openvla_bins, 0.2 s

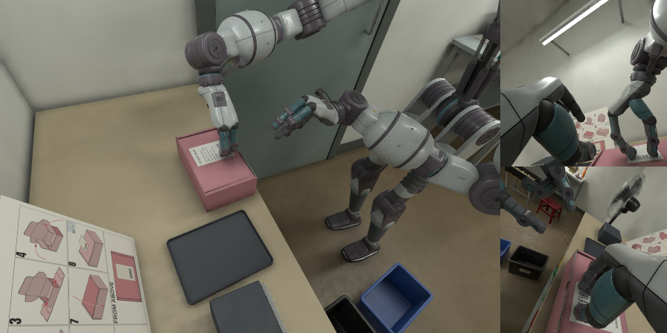R -72 -67 823, -6 67 74, 30 72 -63, 26, tips 20 35 153, 30 81 155, 6 81 154. L 79 -100 763, -83 55 4, 21 25 94, 27, tips 21 -25 153, 22 -90 155, 9 -54 93. Base. Camera 1474, 7 -66 -75

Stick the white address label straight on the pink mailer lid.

121 124 118 128 128 128 56 128 128 128 128 128 128 128 128 128 128 128 128 128 128 128 58 128 128 128 128 128 128 128 128 128 128 128 128
